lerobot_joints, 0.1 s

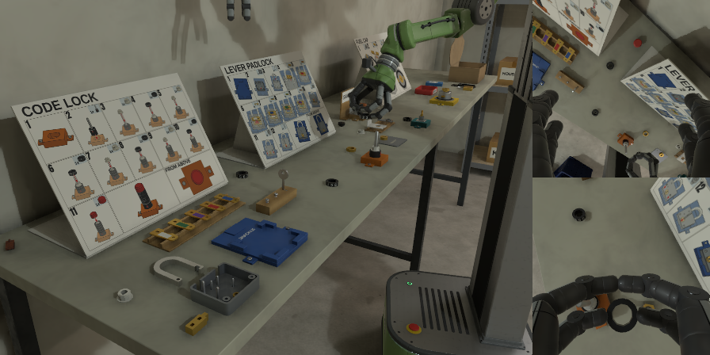R joints -45 -63 96 51 18 -57 99, 368 104 127, 37 43 -82, 77 -64 1, 0, tips 18 -9 130, 18 4 130, -18 23 130, -18 -22 130. L joints 8 56 44 13 119 149 -141, 671 280 403, 0 0 -100, 31 -95 0, 126, tips 18 74 147, 18 -74 147, -18 -74 147, -18 74 147. Torso joints 833. Base. Camera 338 1395 455, 21 -90 -38, -97 -23 0
{"right_j1.pos": -45.1, "right_j2.pos": -63.3, "right_j3.pos": 96.5, "right_j4.pos": 50.6, "right_j5.pos": 18.4, "right_j6.pos": -57.0, "right_j7.pos": 98.9, "right_grip.pos": 0, "right_thumb_x.pos": 18.4, "right_thumb_y.pos": -8.8, "right_thumb_z.pos": 129.9, "right_index_x.pos": 18.4, "right_index_y.pos": 4.3, "right_index_z.pos": 130.0, "right_middle_x.pos": -18.4, "right_middle_y.pos": 22.7, "right_middle_z.pos": 130.1, "right_ring_x.pos": -18.4, "right_ring_y.pos": -21.9, "right_ring_z.pos": 130.1, "left_j1.pos": 7.8, "left_j2.pos": 55.6, "left_j3.pos": 44.4, "left_j4.pos": 13.4, "left_j5.pos": 119.0, "left_j6.pos": 148.6, "left_j7.pos": -140.8, "left_grip.pos": 100, "left_thumb_x.pos": 18.4, "left_thumb_y.pos": 74.0, "left_thumb_z.pos": 146.6, "left_index_x.pos": 18.4, "left_index_y.pos": -74.1, "left_index_z.pos": 146.5, "left_middle_x.pos": -18.4, "left_middle_y.pos": -74.1, "left_middle_z.pos": 146.5, "left_ring_x.pos": -18.4, "left_ring_y.pos": 74.1, "left_ring_z.pos": 146.5, "t1.pos": 832.8, "forward.pos": 0.0, "left.pos": 0.0, "turn_left.pos": 0.0}

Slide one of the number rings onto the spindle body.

{"right_j1.pos": -54.5, "right_j2.pos": -61.9, "right_j3.pos": 96.1, "right_j4.pos": 49.4, "right_j5.pos": 4.5, "right_j6.pos": -56.4, "right_j7.pos": 122.6, "right_grip.pos": 0, "right_thumb_x.pos": 18.4, "right_thumb_y.pos": -6.9, "right_thumb_z.pos": 129.2, "right_index_x.pos": 18.4, "right_index_y.pos": 2.0, "right_index_z.pos": 128.1, "right_middle_x.pos": -18.4, "right_middle_y.pos": 20.7, "right_middle_z.pos": 129.5, "right_ring_x.pos": -18.4, "right_ring_y.pos": -19.3, "right_ring_z.pos": 129.7, "left_j1.pos": 7.8, "left_j2.pos": 55.6, "left_j3.pos": 44.4, "left_j4.pos": 13.5, "left_j5.pos": 119.1, "left_j6.pos": 148.6, "left_j7.pos": -140.8, "left_grip.pos": 100, "left_thumb_x.pos": 18.4, "left_thumb_y.pos": 74.0, "left_thumb_z.pos": 146.6, "left_index_x.pos": 18.4, "left_index_y.pos": -74.1, "left_index_z.pos": 146.5, "left_middle_x.pos": -18.4, "left_middle_y.pos": -74.1, "left_middle_z.pos": 146.5, "left_ring_x.pos": -18.4, "left_ring_y.pos": 74.1, "left_ring_z.pos": 146.5, "t1.pos": 832.8, "forward.pos": -0.1, "left.pos": 0.2, "turn_left.pos": 0.0}
